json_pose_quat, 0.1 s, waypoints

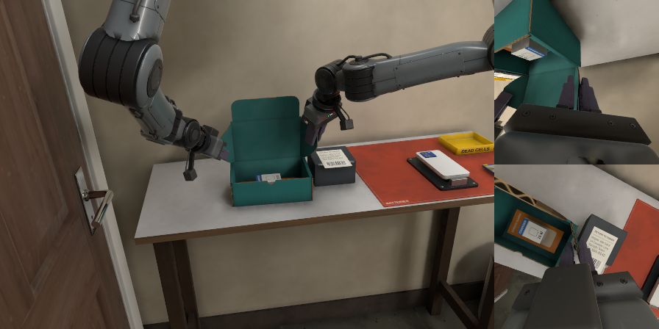R 322 -9 152, 45 11 -89, 51 -84 15, 15. L 337 246 129, 67 -42 -61, 62 77 15, 14. Base. Camera -668 272 565, 90 -9 -43, -13 -99 -7
{"right": {"position": [0.322, -0.009, 0.152], "rotation": [0.012, 0.930, 0.279, 0.238], "gripper": 0.015}, "left": {"position": [0.337, 0.246, 0.129], "rotation": [0.436, 0.329, 0.833, -0.082], "gripper": 0.014}, "base": [0.000, 0.000, 0.000]}

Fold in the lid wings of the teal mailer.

{"right": {"position": [0.321, -0.008, 0.152], "rotation": [0.012, 0.929, 0.284, 0.238], "gripper": 0.014}, "left": {"position": [0.337, 0.244, 0.129], "rotation": [0.436, 0.334, 0.832, -0.082]}}
